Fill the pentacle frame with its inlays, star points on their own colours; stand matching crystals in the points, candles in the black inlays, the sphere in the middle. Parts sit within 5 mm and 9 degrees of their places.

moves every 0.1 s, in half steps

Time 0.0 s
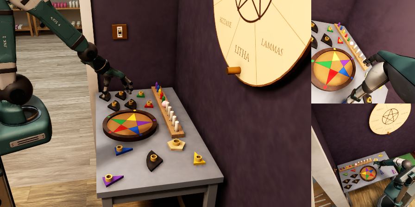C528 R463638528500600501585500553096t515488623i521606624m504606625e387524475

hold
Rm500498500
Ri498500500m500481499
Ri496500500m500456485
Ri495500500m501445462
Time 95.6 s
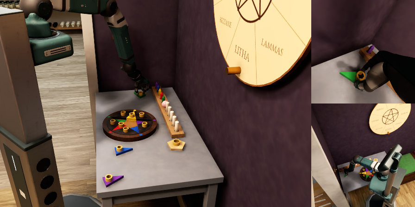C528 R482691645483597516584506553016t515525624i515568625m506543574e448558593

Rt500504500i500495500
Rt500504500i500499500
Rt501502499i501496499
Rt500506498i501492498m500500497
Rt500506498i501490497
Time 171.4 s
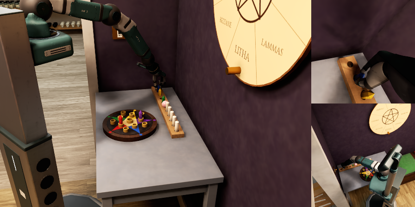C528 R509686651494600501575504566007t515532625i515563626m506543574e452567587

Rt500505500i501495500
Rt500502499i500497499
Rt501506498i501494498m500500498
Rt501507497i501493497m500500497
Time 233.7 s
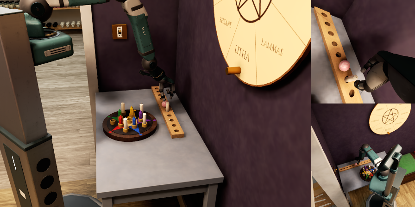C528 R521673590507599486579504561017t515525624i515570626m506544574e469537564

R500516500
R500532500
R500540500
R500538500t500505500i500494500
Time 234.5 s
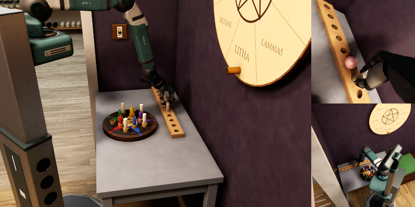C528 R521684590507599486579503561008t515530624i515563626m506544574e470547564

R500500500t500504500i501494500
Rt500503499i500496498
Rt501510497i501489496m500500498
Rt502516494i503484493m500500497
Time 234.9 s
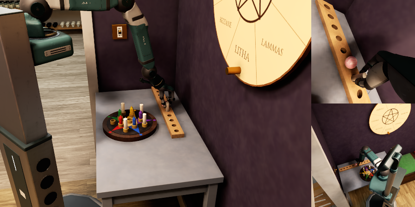C528 R521684590507599486579503561006t515531624i516560625m506544574e470547564

R500496500t502518494i503483494m500500497
R500484500t502518494i503482493m500500497
R500468500m500500497
R496452498m500500497
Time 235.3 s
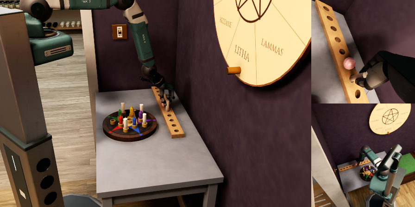C528 R521680590507599486579503561005t515532624i516559625m506544570e470544564

R490436495m500500497
R471422483
R446412471i503483494m500500497
R422422460
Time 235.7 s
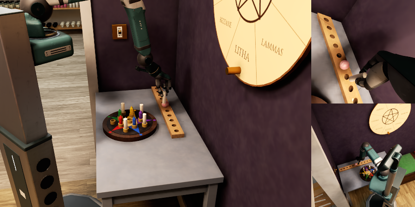C528 R515664587508599486579502561005t515532624i516559625m507544566e467526563

R407444452m500500497
R399468446499502501500
R393486443
R389498442m500501499
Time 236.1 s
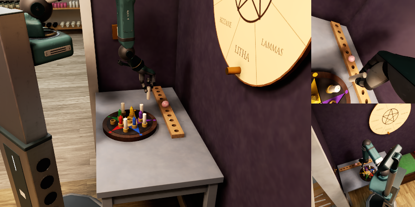C528 R496655578508599486579502561005t515532624i516559625m507544564e464514561

R389502442500502500500
R390502443
R390506443499502501500
R393522443499502501500
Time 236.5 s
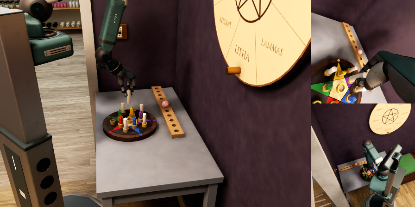C528 R469656564508599486580502560005t515532624i516559625m507545563e465517560

R402540449500504500500
R428558463
R456566476
R478558488
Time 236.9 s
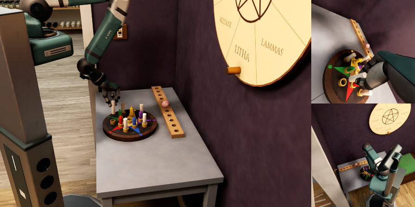C528 R453667555508599486581502558005t515532624i516559625m507545563e471538561

R493542495
R500522500
hold
hold
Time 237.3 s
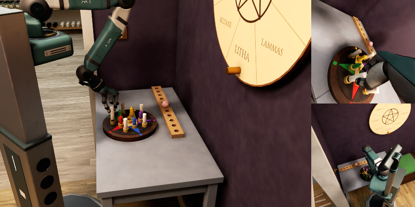C528 R453672555508599486581502558005t515532624i516559625m507545563e471545562

hold
R500502500
R501506501
R501508501
R500508500
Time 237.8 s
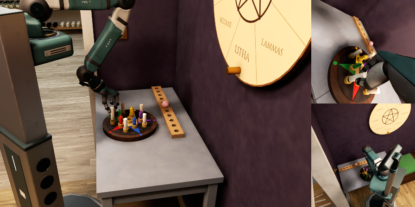C528 R453673555508599486581502558005t515532624i516559625m507545563e471546562

R500512500
R500514500
hold
R500502500
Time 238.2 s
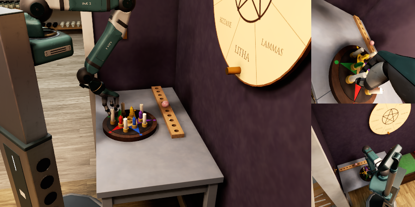C528 R453676555508599486581502558005t515532624i516559625m507545563e471548562

hold
hold
R500506500
R499510499t502513496i502487495
R499510499t501505499i501495499
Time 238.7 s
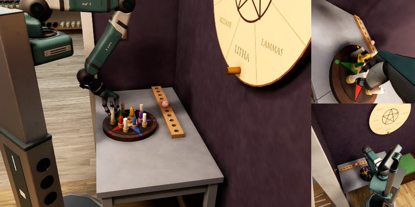C528 R453677555508599486581502558005t515532624i516559625m507545563e471549562

R500510500t500499500i500501500
Rt500497500i500503500
Rt500495500i500505500
hold
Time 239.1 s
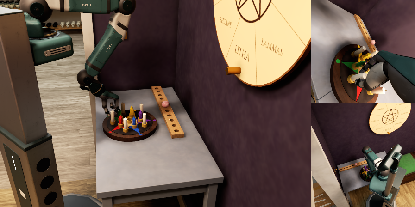C528 R453678555508599486581502558010t515529624i516562626m507545563e471551562

Rt500499500i499504500m500500502
Rm500501504
Rm500499504
R500498500t500499500m500498507
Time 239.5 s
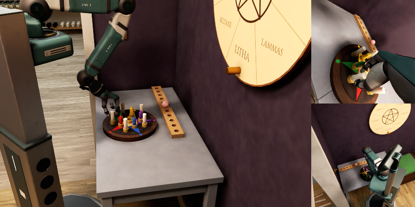C528 R453678555508599486581502558014t515528624i515567626m507545566e471551562

R500482500t500499500
R500464500m499501504
R500456500m499500502
R500454500t500494500i500506499m500500502
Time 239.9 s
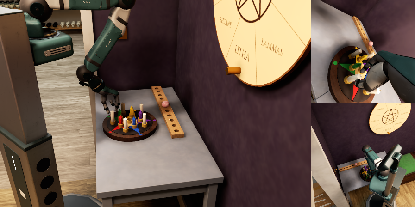C528 R453672555508599486581502558014t515527624i515567626m506544572e471544562

R500452500t500487500i500513499m500500502
R503450500i500512500m500500502
R515440511t500492500
R532428520500498503500
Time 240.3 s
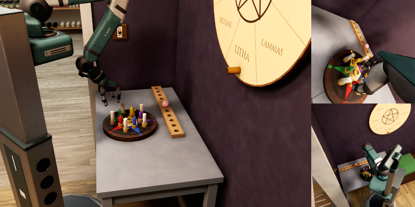C528 R454660556508599486581502559032t515515624i515579625m506543574e469531561

R555426536i500501500
R574434551501496501500
R588450560
R596466566501496501500
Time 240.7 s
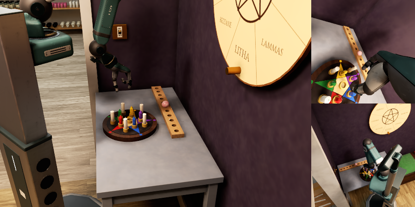C528 R469646566507599487580503560033t515513624i515580625m506543574e460506560

R599482569
R600494571501498501500
R600498571
R599500572503498500500
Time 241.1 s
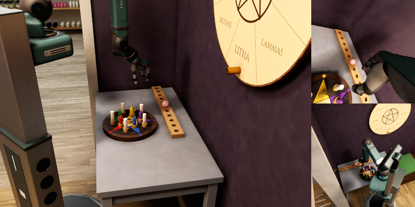C528 R491644581505599487578504562034t515513624i515580625m506543574e457503561

R598500570503500500500
R598506570
R589528567501500501500
R578554561501500501500
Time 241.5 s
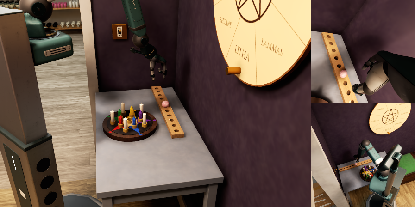C528 R511647596504599488578504562034t515513624i515580625m506543574e460512565

R553578543
R526590522
R507582507501502499500
R497566500
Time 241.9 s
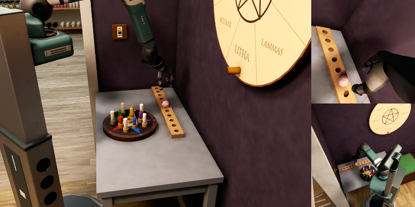C528 R519664602503599489578505562034t515513624i515580625m506543574e465530569

R496556498
R499552499501500499500
R499548499
R499542499
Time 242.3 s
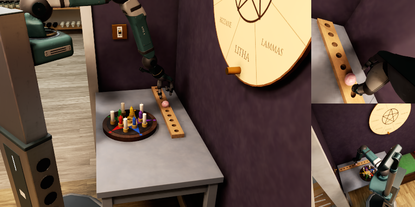C528 R519674602503599489579504562034t515513624i515580625m506543574e467541570

R500526500
hold
hold
hold
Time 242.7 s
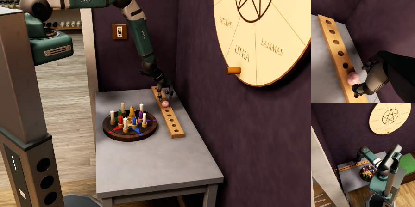C528 R519679602503599490579504562034t515513624i515580625m506543574e467544570

R497512500
R497526500
R500532500
R500530500
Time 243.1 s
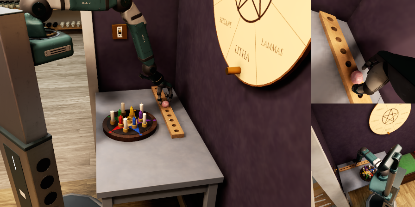C528 R519684602503599490579504562034t515513624i515580625m506543574e467548570

R500524500
R500518500t500505500i500495500
R501510501
R499506499t500505500i500495500
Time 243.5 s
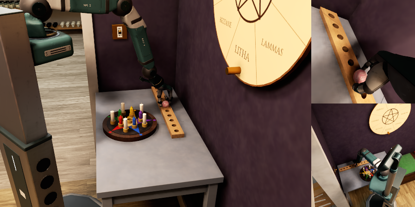C528 R519687602503599490579504562029t515517624i515577625m506543574e467553570

Rt500504500i500495500
R500500500t500504500i500495500
Ri500495500
Rt500504500i500501500
Rt500502499i500496499m500500499
Rt501506499i501492499m500500497
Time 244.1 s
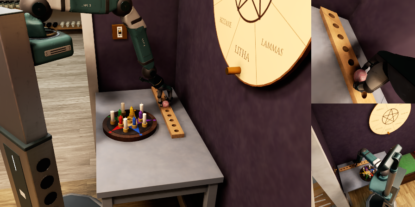C528 R519688602503599490579504562023t515521624i515573625m506543574e467553570

R500496500t500509499i501488498
R500484500m500500497
R503466500t501511498i501489498m500500497
R503440497t501512498m500500497
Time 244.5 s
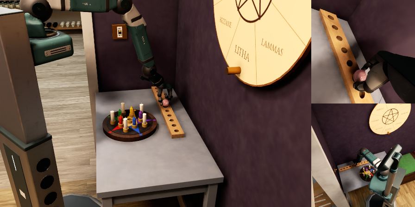C528 R519684602503599490579504562022t515521625i515571625m506544570e467549570

R500420492499500499500m500500497
R483414470t501511498m500500497
R458420446499502499500
R436448428499502499500m500500497
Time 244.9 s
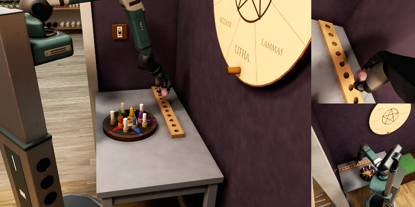C528 R515667596505599489579503561021t515521624i515571626m506544567e466530567

R423476419497502500500
R416494417497504500500
R411500419497504500500m500501498
R411506419497506500500
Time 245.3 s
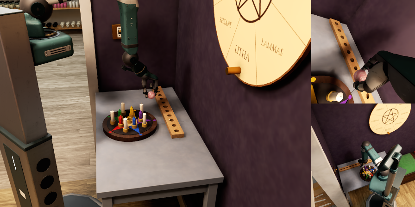C528 R497664579506599487581503559021t515521624i515571626m506544564e466522562

R411512421497506500500
R414528424497506500500
R422546433497506500500
R441556451499506501500
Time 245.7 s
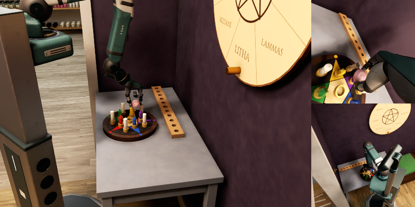C528 R479669563506599486583503555022t515521624i515571626m506545563e470530558

R460556469
R479546484
R492536491
R500520497500500500500
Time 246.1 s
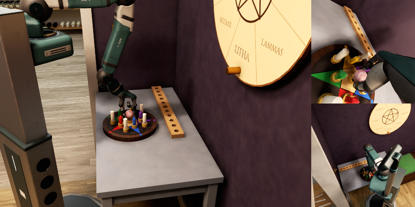C528 R473680559505599485584504554022t515521624i515571626m506545563e473542557

hold
hold
hold
R500502500
R501508499t500508498i501492498
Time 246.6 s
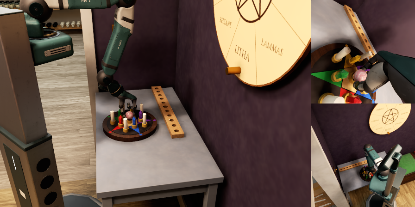C528 R473681559505599485584504554022t515521624i515571626m506545563e473543557

R501508499t500503500i500497500
R500506500t500499500i500501500
Rt500497500i500503500
Rt500495500i500505500
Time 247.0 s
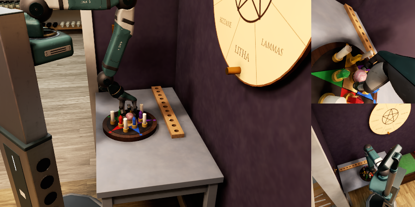C528 R473682559505599485584504554025t515519625i515573626m506545563e473545557

R500500500t500495500i500506500m500499505
Rt500497500i500504500m500500506
Rt500499500i500501500m500500506
Rm500500506
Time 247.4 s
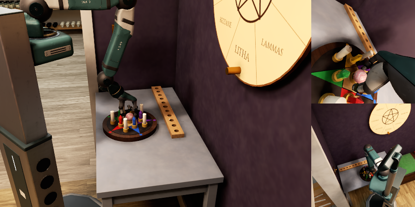C528 R473682559505599485584504554031t515515625i515578626m506544569e473545557

R500496500m500499505
R500480500
R500464500t500501500m500500502
R501450499501502499500
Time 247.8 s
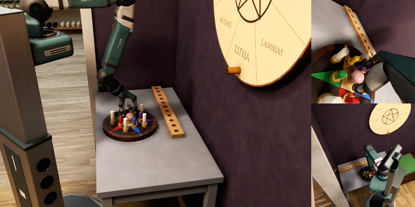C528 R473678559505599485584504554030t515515625i515578626m506543574e473540557

R502438496504508502500
R503414492508518506500
R509396483512528508500
R517402462514536509500
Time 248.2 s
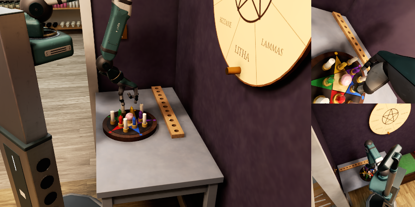C528 R474660557501600491590503543030t515516625i515578626m506544574e470521553

R523422446512542508500
R525460444510536505500
R523492454506526503500
R515502472503514503500
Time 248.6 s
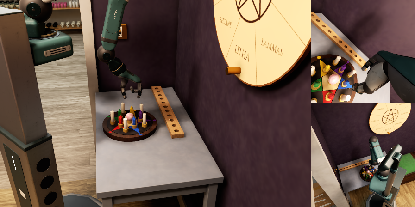C528 R479650547496600499598505518030t515516625i515578626m506544574e467509541

hold
hold
hold
hold
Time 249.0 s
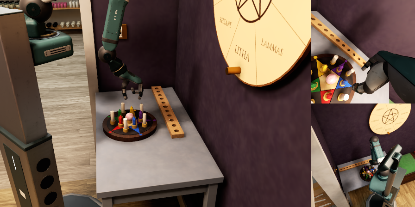C528 R479650546495600499599505516030t515516625i515578626m506544574e467509540

hold
hold
hold
hold
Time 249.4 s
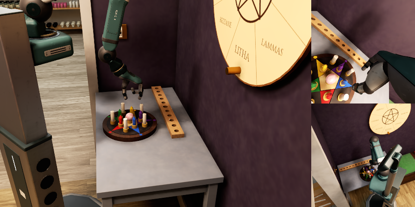C528 R479650546495600499599505516030t515516625i515578626m506544574e467509540

hold
hold
hold
hold
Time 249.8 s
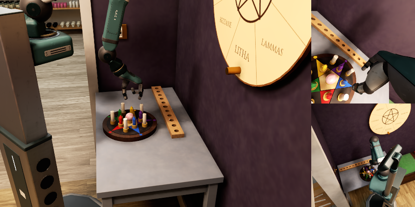C528 R479650546495600499599505516030t515516625i515578626m506544574e467509540

done
